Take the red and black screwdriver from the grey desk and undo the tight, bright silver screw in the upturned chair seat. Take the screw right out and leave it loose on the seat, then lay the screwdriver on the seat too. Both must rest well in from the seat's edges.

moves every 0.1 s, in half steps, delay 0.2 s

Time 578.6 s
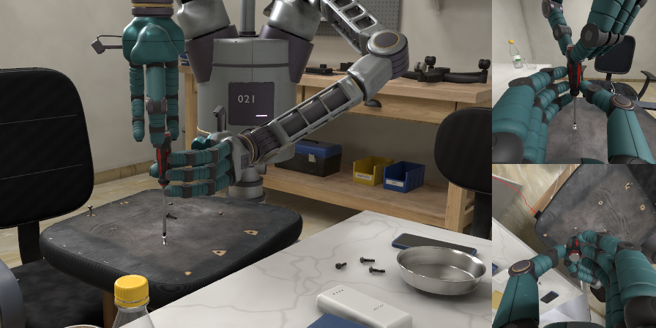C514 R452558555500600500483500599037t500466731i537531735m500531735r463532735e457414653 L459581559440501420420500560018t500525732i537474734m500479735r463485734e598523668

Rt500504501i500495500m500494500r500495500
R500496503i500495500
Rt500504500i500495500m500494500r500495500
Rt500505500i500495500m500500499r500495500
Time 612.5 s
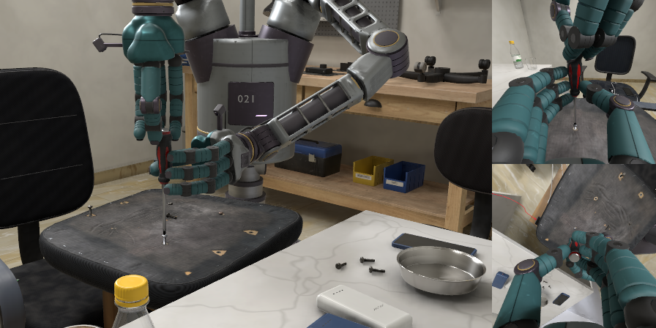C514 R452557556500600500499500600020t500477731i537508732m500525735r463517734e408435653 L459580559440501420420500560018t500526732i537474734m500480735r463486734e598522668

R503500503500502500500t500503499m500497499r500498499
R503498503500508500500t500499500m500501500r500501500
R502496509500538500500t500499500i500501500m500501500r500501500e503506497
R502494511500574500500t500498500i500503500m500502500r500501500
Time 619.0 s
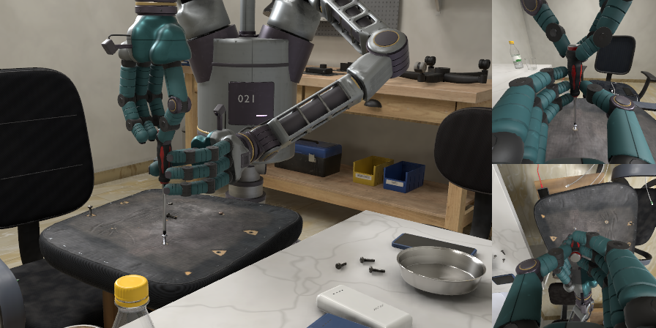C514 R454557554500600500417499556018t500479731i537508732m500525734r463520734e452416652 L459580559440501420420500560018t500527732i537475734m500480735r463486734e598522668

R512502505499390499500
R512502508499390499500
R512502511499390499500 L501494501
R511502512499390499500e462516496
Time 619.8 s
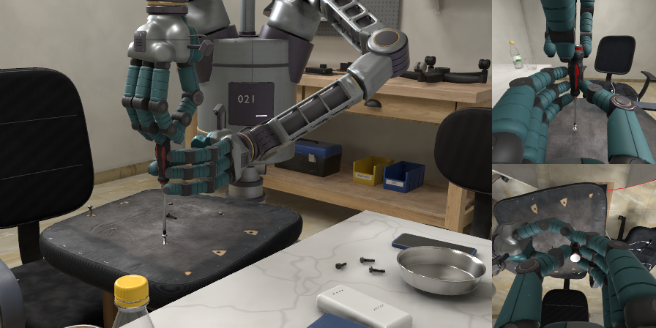C514 R459557555499600500452499412018t500479731i537508732m500525735r463520734e438416653 L459580559440501420420500560019t500527732i537475734m500480735r463487734e598522668

R499502517500392497500
R496502517501394499500
R495502515501396499500
R494502514500396500500
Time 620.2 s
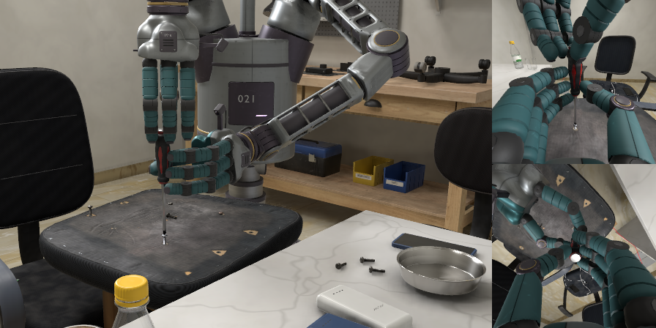C514 R459557558500600500531500405018t500479731i537508732m500525735r463520734e430417654 L459580559440501420420500560018t500527732i537475734m500480735r463487734e598522668

R492502512500396500500
R494502511501396499500e461534495
R491502508501398499500e462536494
R488502505501400499500e468534494
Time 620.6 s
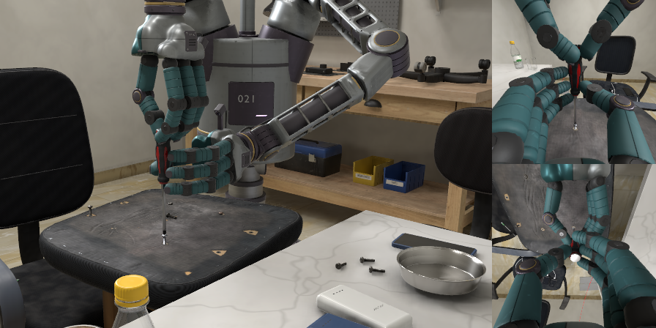C514 R456557560500600499593500464018t500480731i537508732m500525735r463520734e422419655 L459580558440501420420500560018t500527732i537475734m500480735r463486734e598522668

R493502504500400500500e471536491
R494502503500400500500
R494502500500402500500
R495502497500404500500
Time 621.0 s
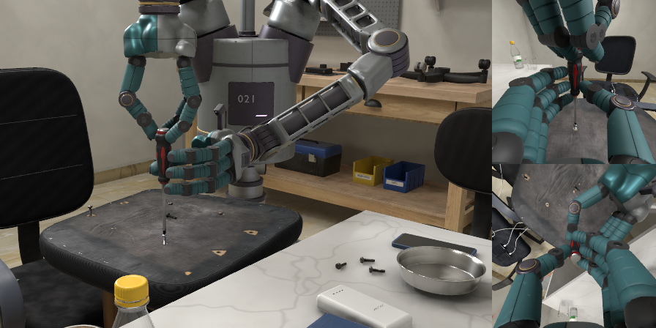C514 R454557560500600499596500529018t500479731i537508732m500525735r463519734e414424655 L459580558440501420420500560018t500527732i537475734m500480735r463486734e598522668

R497502497500404500500
R496502493500404500500
R499502493500404500500
R502502493500404500500e491544487
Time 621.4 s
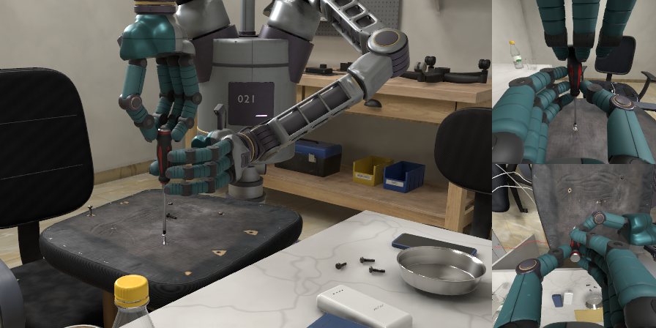C514 R453557558500600500553500585018t500479731i537508732m500525734r463520734e410429654 L459580558440501420420500560019t500526732i537474734m500480735r463486734e598522668

R503502495499418501500e489544488
R503502497499456501500
hold
Rm500492497
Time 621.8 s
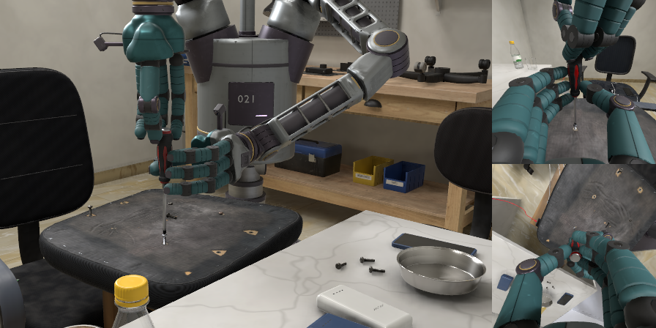C514 R452557556500600500500500600018t500479731i537508732m500525735r463520734e408435653 L459580558440501420420500560018t500526732i537474734m500480735r463486734e598522668

R501502501500500500500
hold
hold
R503500503499504501500t500505498m500495498r500496498
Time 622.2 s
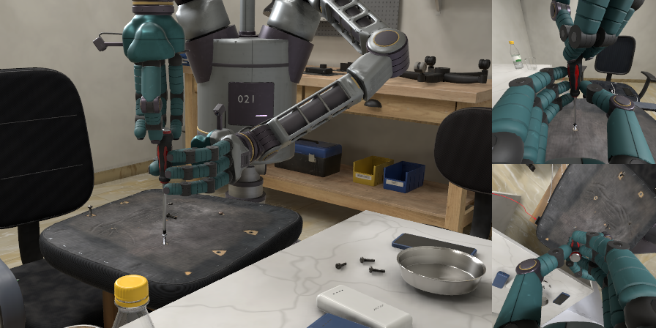C514 R452557556501600500499500600018t500480731i537508732m500525734r463520735e407435653 L459580558440501420420500560019t500526732i537474734m500480735r463486734e598522668

R503498506499514501500t500501500m500499500r500499500
R504496510500544500500t500499500i500501500m500501500r500501500
R505496517500578500500t500498500i500502500m500501500r500501500e510490499
R506496519501594501500t500498500i500503500m500502500r500501500e513488499
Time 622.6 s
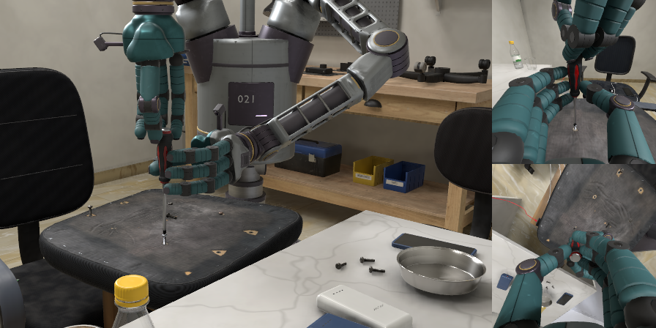C514 R453557557501600500515500599019t500479731i537508732m500526735r463522735e408433654 L459580558440501420420500560018t500526732i537474734m500479735r463486734e598522668

R509496516501594501500t500498499i500504500m500503499r500501499
R511494512500594500500t500493500i500512501m500508500r500506500
R509496510501594499500t500489500i500518502m500511500r500509500
R509494510501594499500t500488500i500517502m500508500r500507500
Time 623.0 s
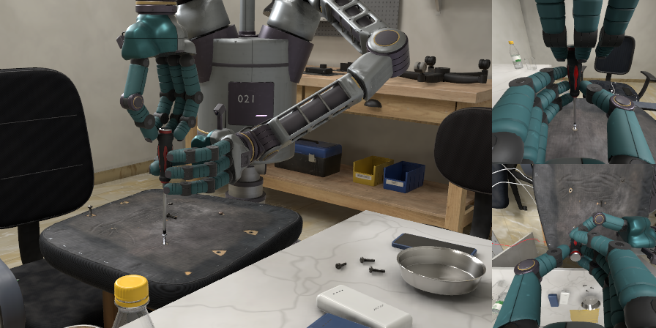C514 R454557560500600499577500564027t500475731i537513732m500530734r463524734e410427655 L459580559439501420420500561018t500526732i537474734m500479735r463486735e598522668

R511494506501594501500t500494500m500501500
R514494506501596501500t500499500i500505501m500497500e532494490
R514496504500598500500m500495500
R513496502501598499500m500495500
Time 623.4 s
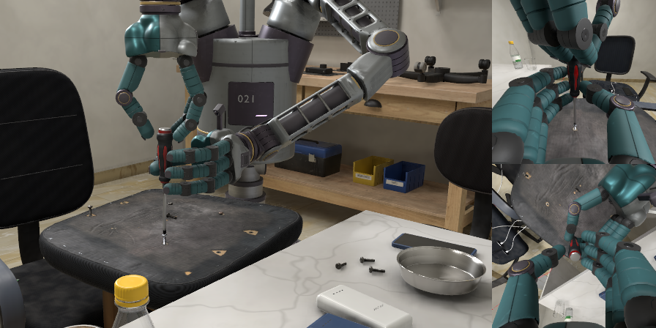C514 R456557561500600500600500496043t500465731i537530734m500536734r463531735e416423655 L459580559439501420420500561018t500526732i537474734m500479735r463486735e598522668

R513494499501596499500i500501500
R513494496500598500500
R512494495500600500500
R510494494501602499500
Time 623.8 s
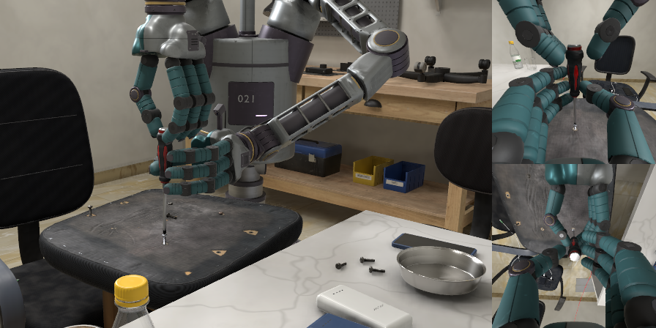C514 R458557560500600500570500428037t500466731i537531735m500532734r463531735e423419655 L459580558439501420420500561018t500526732i537474734m500479735r463486735e598522668

R508496491501602499500e535510488
R505498490500602500500e535510488
R502498490500604500500e539506489
R501494489500606500500e539506489
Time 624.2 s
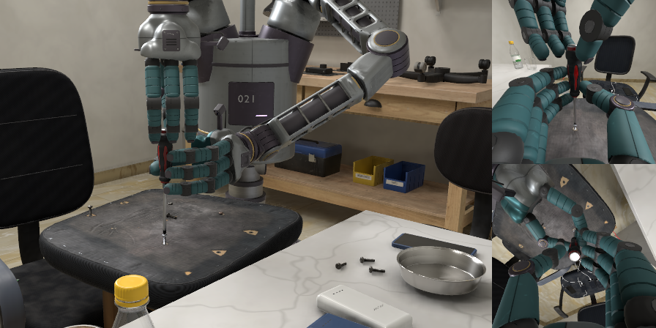C514 R460557558500600500498500400037t500466731i537531734m500531734r463531735e431418653 L459580558440501420420500560018t500526732i537474734m500479735r463486735e598522668

R496494490500606500500e537506491
R493496493499606501500e535506491
R492496494499606501500
R493496495499606501500
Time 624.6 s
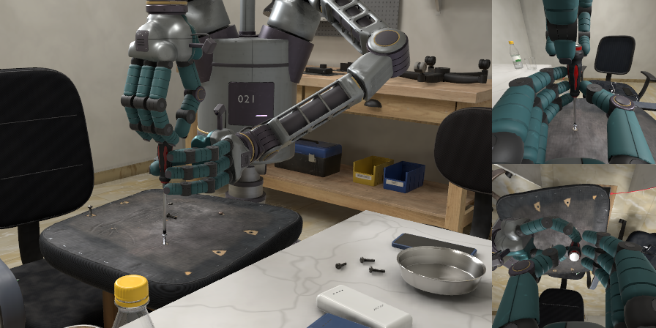C514 R459557555500600501425501434037t500466731i537531734m500531734r463531735e438417652 L459580558439501420420500561018t500526732i537474734m500479735r463486735e598522668

R489496497499606501500
R489496499499606501500
R487496501499606501500
R488496505499606501500
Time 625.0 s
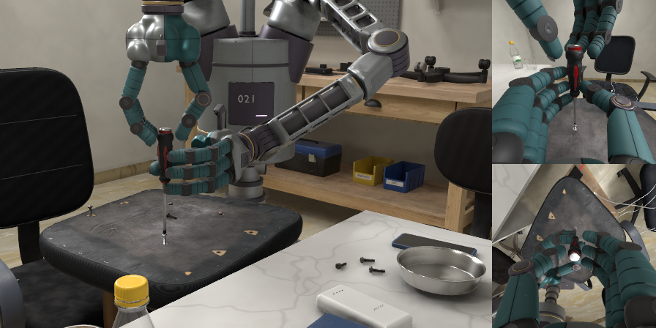C514 R457557554500600501401500511037t500466731i537531734m500531734r463531735e445416652 L459580558439501420420500561018t500526732i537474734m500479735r463486735e598522668

R488496508500606500500
R491496511500606500500e528502499
R492496512500606503500e531502499
R495496512500594503500e534502499
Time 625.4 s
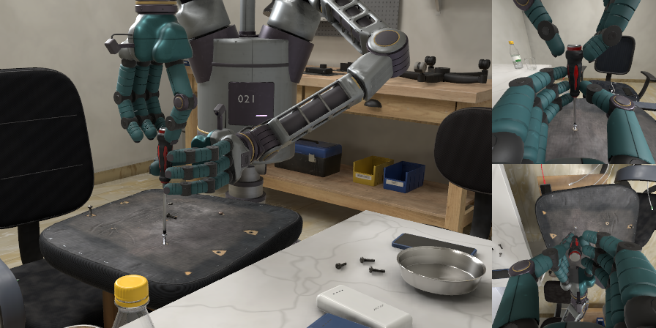C514 R454557555501600500441501580037t500466731i537531734m500531734r463531735e451414653 L459580558439501420420500561018t500526732i537474734m500479735r463486735e598522668

R500496508499554501500e527508494
R498496504501516501500
R500496503501500501500
hold
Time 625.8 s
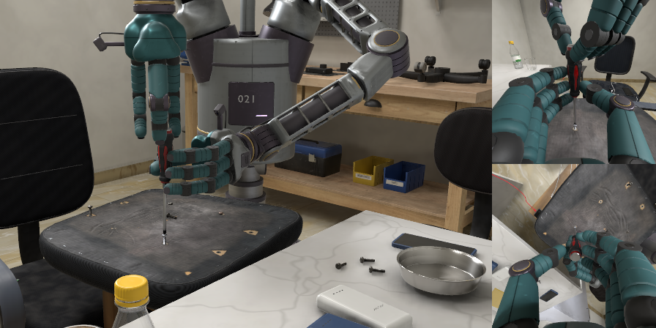C514 R453556556501600500483500599037t500466731i537531734m500531734r463531735e456412654 L459580559439501420420500561018t500526732i537474734m500479735r463486735e598522668

Rt500502500i500497500m500497500r500497500
Rt500504500i500495500m500496500r500495500
Rm500496500r500495500
Rt500504500i500495500m500496500r500495500
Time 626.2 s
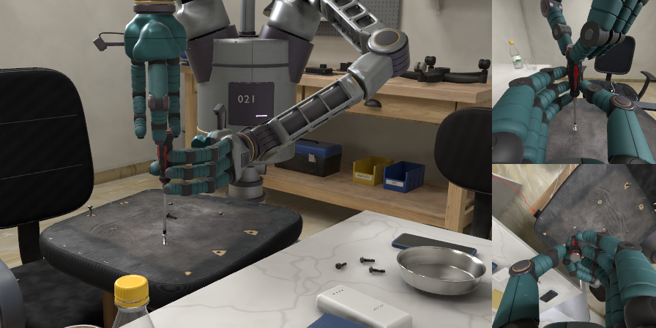C514 R453556556501600500482500598032t500468731i537528734m500529734r463528735e456413654 L459580558439501420420500561018t500526732i537474734m500479735r463486735e598522668

Rt500504500i500495500m500496500r500495500
Rt500504500i500495500m500501500r500495500
Rt500504500i500495500m500501500r500495500
Rt500504501i500495500r500495500
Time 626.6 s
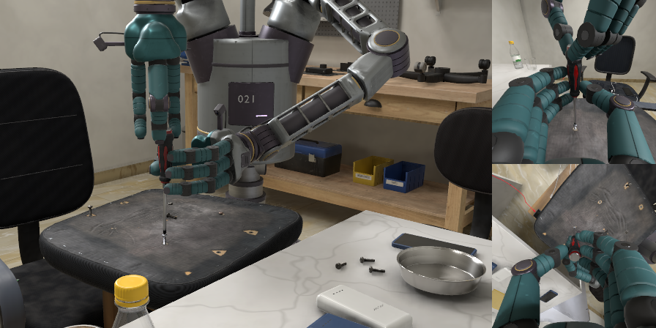C514 R453556556500600500482500598026t500472731i537523735m500527735r463523735e456413654 L459580558440501420420500560018t500526732i537474734m500479735r463486735e598522668

Rt500504501i500495500r500495500
Rt500504500i500495500r500495500
Rt500501500i500495500r500500499
Ri500495500
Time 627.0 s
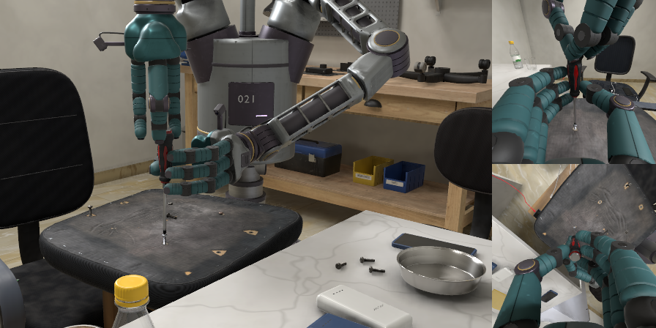C514 R453556556500600500482500598024t500476732i537517735m500528735r463519735e456413654 L459580558439501420420500561018t500526732i537474734m500479735r463486735e598522668

Ri500495500
Ri500495500
Rt500504499i500499500m500498500r500499500
Rt500508497i500499498m500496499r500497499
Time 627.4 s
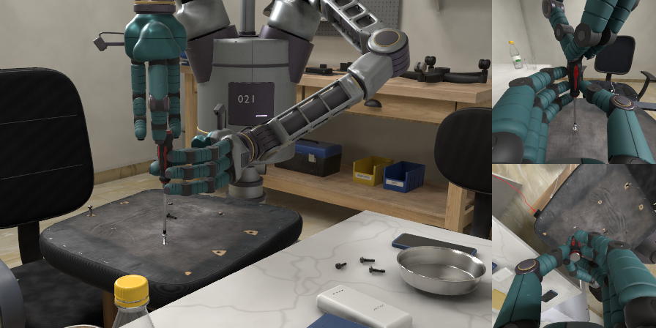C514 R453556556500600500482500598024t500476732i537511735m500528735r463520734e456413654 L459580558439501420420500561018t500526732i537474734m500479735r463486735e598522668

Rt500513495i500497497m500494498r500494498
Rm500493498
R500498503t500507497i500499500m500494498r500495499
R500500503t500507497
R501502501500492500500t500509497m500493498e515516492
R503502500499462501500t500510496i500499500r500494498e510516491
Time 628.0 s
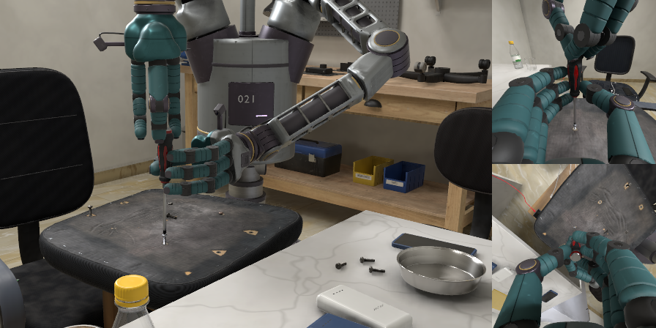C514 R453557556500600500482500598021t500479731i537509732m500528735r463519734e456413654 L459580559439501420420500561018t500526732i537474734m500479735r463486735e598522668

R507502496499432501500t500511496i500498499
R506502495499416501500t500510496m500492498
R507502493499402501500
R510502494500392500500
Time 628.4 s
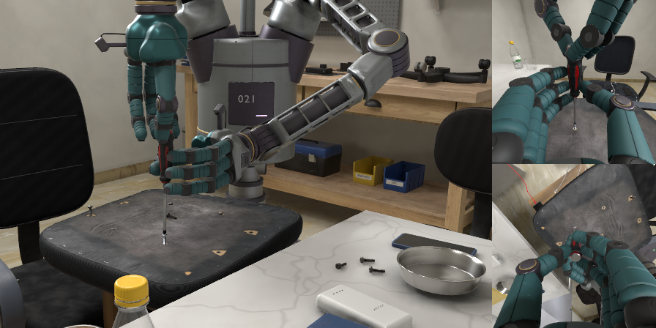C514 R454557555500600500442500582020t500480731i537508732m500527734r463517734e455414653 L459580558440501420420500560018t500526732i537475734m500480735r463486734e598522667

R511502498499390499500
R511502501499390499500
R511502503499390499500
R512502505499390499500 L503496503
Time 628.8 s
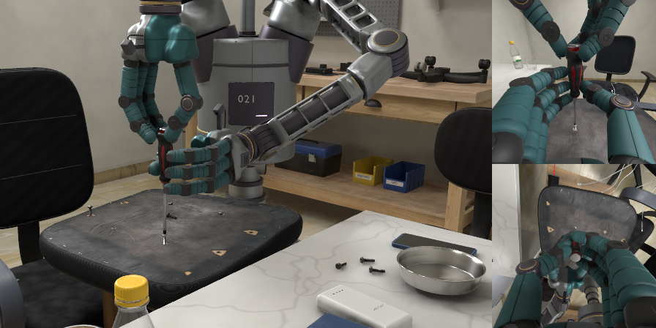C514 R456557554500600501403500524020t500479731i537507732m500527734r463517733e449416652 L459579558440501420420500560018t500526732i537475734m500480735r463487734e598522667

R511502506499390499500
R509502510499392499500e456514496
R506502513497392497500e455512497
R502502514500390497500e457514500 L501496504
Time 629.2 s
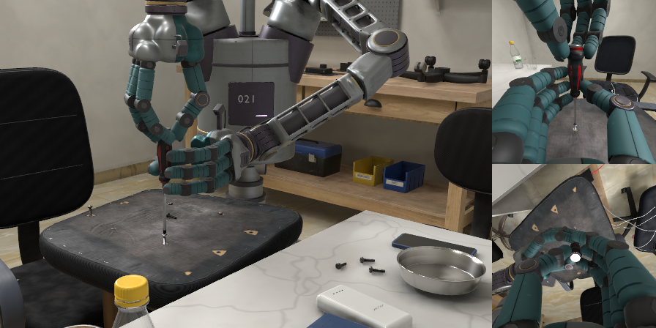C514 R459557555499600501417499444020t500479731i537507732m500527734r463517733e442416652 L459579558440501420420500560018t500527732i537475734m500480735r463487734e598522667

R501502516500392497500e458520495
R501502516500394497500e458520495
R496502514500394497500e459522496
R494502514501394499500e461524495
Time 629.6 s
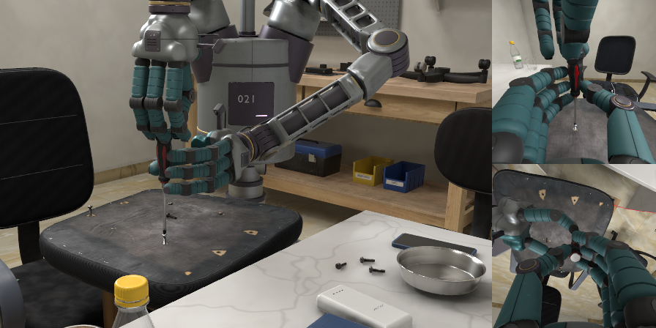C514 R460557558499600500484499401020t500479731i537507732m500527735r463517733e433416654 L459579558440501420420500560019t500527732i537475734m500480735r463487734e598522668

R492502512501396499500e461526495
R491502511501396499500e461528495
R490502509501396499500e463530495
R490502506501398499500e466534492
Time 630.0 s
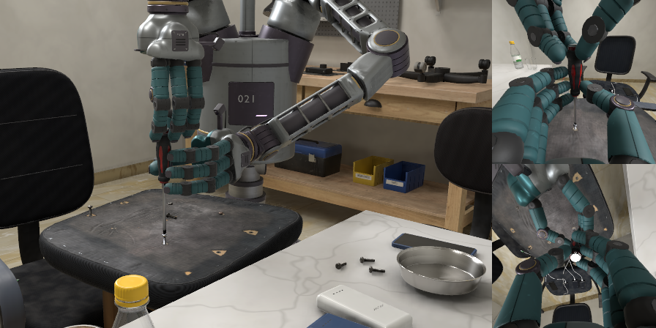C514 R458557559500600499560500420020t500479731i537507732m500527735r463517733e425418655 L459579559440501420420500560018t500527732i537475734m500480735r463487734e598522668

R490502506501400499500e466534492
R491502505500400500500e469534493 L499494501
R490502501500400500500
R490502498500400500500
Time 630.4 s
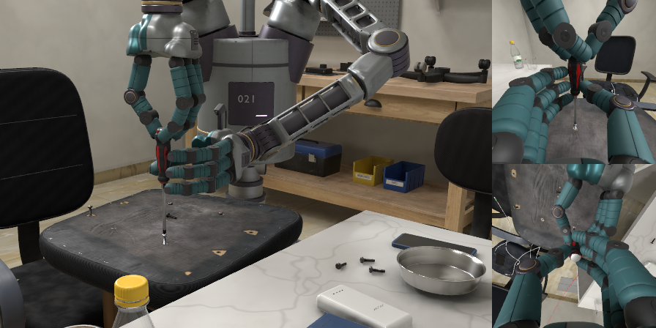C514 R456557560500600500599500484020t500479731i537507732m500527735r463517733e417421655 L459579559440501420420500560018t500527732i537475734m500480735r463486734e598522668

R493502495500402500500
R493502495500404500500
R495502494501404501500
R498502491499404501500
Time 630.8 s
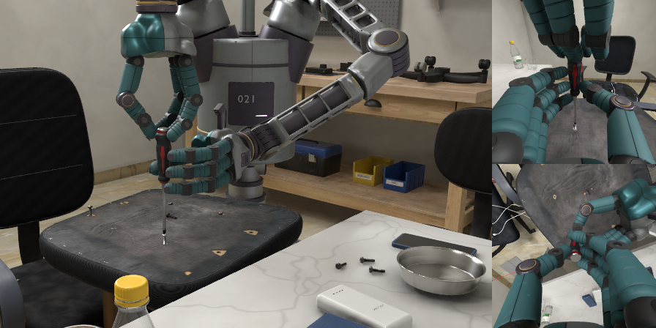C514 R453557559500600500583500555020t500479731i537507732m500527735r463517733e412427655 L459579559440501420420500560018t500527732i537475734m500480735r463486734e599522668

R500502492500404500500t500509497m500491497r500496499e489542488
R500502492500404500500
R502502493499422501500e489544488
R504502499499460501500
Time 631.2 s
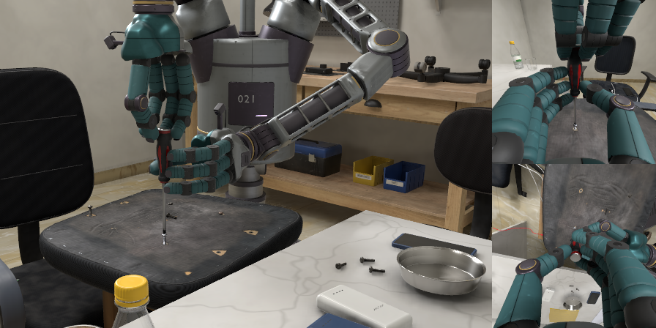C514 R452556557501600501517499599020t500479731i537507732m500527735r463517734e409433654 L459579559440501420420500560019t500527732i537474734m500480735r463486734e598522668

hold
hold
R501502501499504501500t500507497m500493497r500497499
R501500504500514500500t500503499m500497499r500499500
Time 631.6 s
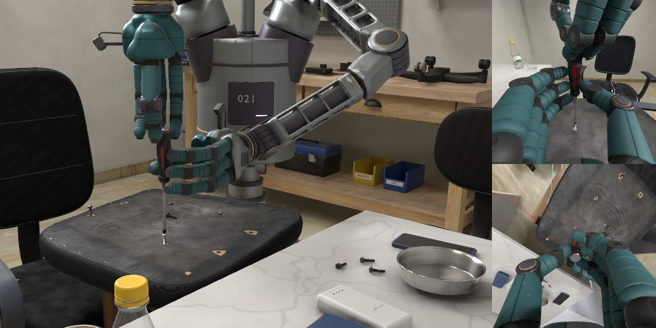C514 R452556556500600500499500600019t500479731i537507732m500527735r463517734e407436653 L459579559440501420420500560018t500526732i537475734m500480735r463486734e598522668

R501498510500546500500t500499500i500501500m500501500r500501500
R501496516500578500500t500499500m500501500r500501500
R502496517500592500500t500498500i500503500m500502500r500501500
R503496516500596500500t500498500i500503500m500502500r500501500e516484499
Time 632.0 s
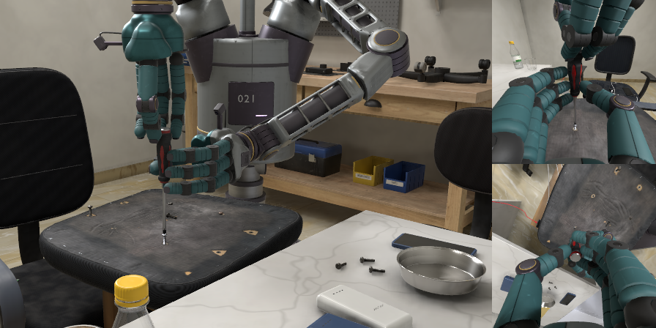C514 R452556557501600500523500597022t500478731i537507732m500528735r463519734e408432654 L459579559439501420420500561018t500526732i537474734m500480735r463486734e598522668

R506494513501594501500t500496499i500507500m500505500r500504499e520488498
R509494510501594501500t500489500i500519502m500509500r500511500e524490494
R511494509503594500500t500491500i500519502m500506500r500512500
R512494508501594499500m500502500r500507501
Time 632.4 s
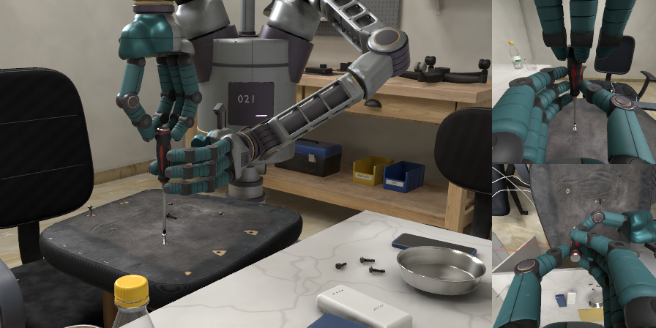C514 R453557560501600499582500557029t500474731i537513732m500532735r463523734e410427655 L459579559439501420420501561018t500526732i537474734m500480735r463486734e599522667

R514496506500596500500i500507501m500498500
R514496504501598501500m500496500r500499500
R516494499503598500500m500496500
R514494498501598499500
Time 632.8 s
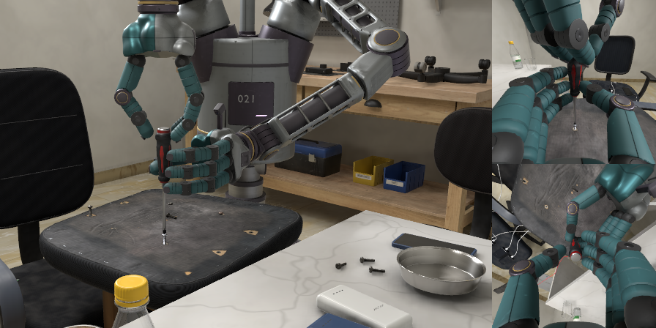C514 R456557561500600500597500477040t500466732i537530734m500534735r463532735e417422655 L459579559439501420420500561018t500526732i537474734m500480735r463486734e599522667

R511494498500598500500m500498500e532500490
R510494496500600500500
R510496494500602500500
R508496491500602500500
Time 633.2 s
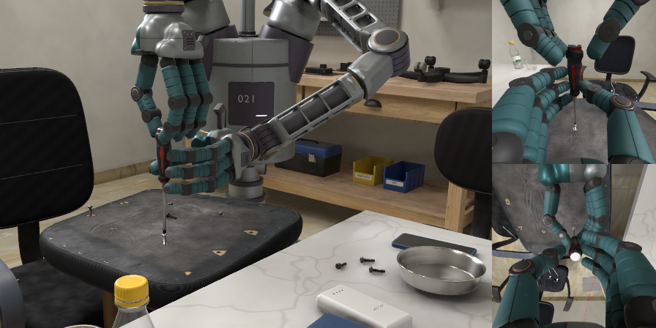C514 R458556560500600500562500422037t500466732i537531734m500532734r463531734e424419655 L459579559439501420420500561018t500526732i537474734m500480735r463486734e599522667

R506496489500602500500
R502496490500604500500
R499496490500606500500
R498494491500606500500e532508490
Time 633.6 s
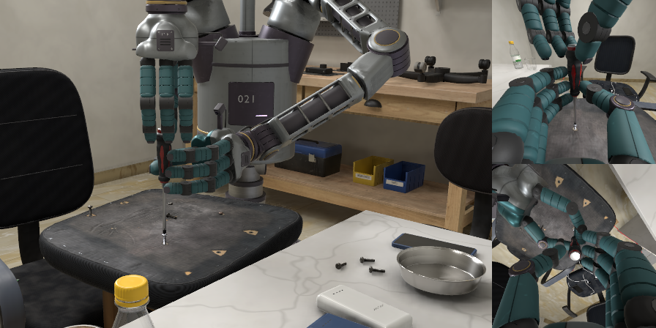C514 R459556557500600500487500401037t500466732i537531734m500531734r463531734e433417653 L459579559439501420420500561018t500526732i537474734m500480735r463486734e599522667

R495496491500606500500e527508494
R491496492499606501500e530508492
R490498495499606501500
R490496495499606501500
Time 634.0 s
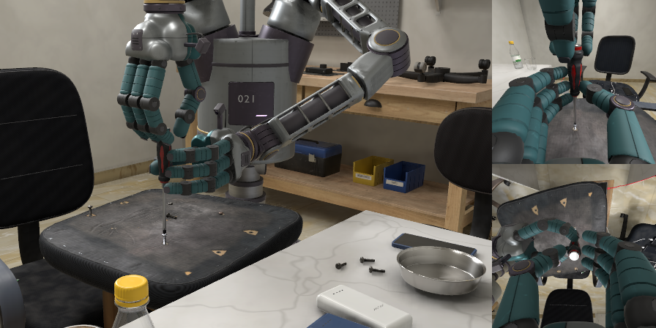C514 R458556555500600501418501442037t500466732i537531734m500531734r463531734e439417652 L459579559439501420420500561018t500526732i537474734m500480735r463486734e599522667

R489496499499606501500
R487496504499606501500
R488496505499606501500
R490494506499604501500
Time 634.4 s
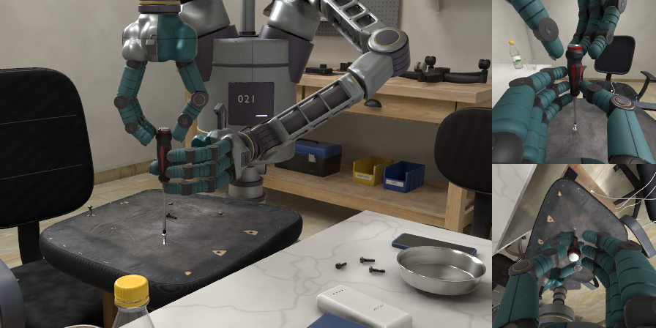C514 R455556553500600501402500521037t500466732i537531734m500531734r463531734e446416652 L459579559439501420420500561018t500526732i537474734m500480735r463486734e599522667

R491494511500604500500
R492496512500606500500e531502499
R495498512500596503500e531504499
R497496508500556503500e523508496
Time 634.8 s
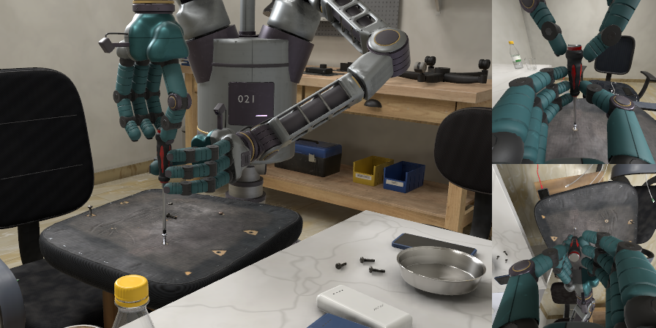C514 R453556555501600500449501586037t500466732i537531734m500531734r463531734e452413653 L459579559439501420420500561018t500526732i537474734m500480735r463486734e599522667

hold
hold
R500498503501498501500
hold
